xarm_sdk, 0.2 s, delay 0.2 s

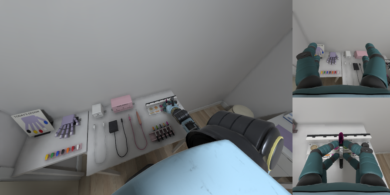R 408 -424 912, 77 -29 -57, -30 -95 7, 9, tips 19 -13 131, 19 12 131, -19 12 131, -19 -13 131. L 436 317 1331, 88 -31 -37, -28 -95 14, 112, tips 19 66 131, 19 -66 131, -19 -66 131, -19 66 131. Base. Head -33 50. Camera 116 -41 1535, 54 -35 -76, -54 -84 0
right.set_servo_cartesian([408.4, -423.8, 911.7, 173.2, -55.2, -12.2])
right.set_gripper_position(66)
right.move_thumb(18.5, -12.6, 130.7)
right.move_index(18.6, 12.3, 131.2)
right.move_middle(-18.6, 12.1, 131.0)
right.move_ring(-18.6, -12.8, 130.9)
left.set_servo_cartesian([436.2, 317.2, 1330.9, 158.6, -66.9, 3.6])
left.set_gripper_position(850)
left.move_thumb(18.6, 66.1, 131.0)
left.move_index(18.6, -66.1, 131.0)
left.move_middle(-18.6, -66.1, 131.0)
left.move_ring(-18.6, 66.2, 131.0)
base.move(0.0, 0.0, 0.0)
head.move(-32.6, 49.8)

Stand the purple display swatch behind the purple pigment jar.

right.set_servo_cartesian([457.2, -514.1, 941.5, 178.4, -81.8, -12.4])
right.set_gripper_position(48)
right.move_thumb(18.5, -11.5, 130.9)
right.move_index(18.6, 10.1, 130.0)
right.move_middle(-18.6, 11.4, 131.0)
right.move_ring(-18.6, -11.8, 130.9)
left.set_servo_cartesian([436.2, 316.7, 1331.0, 158.7, -66.8, 3.6])
base.move(0.0, 0.1, 0.0)
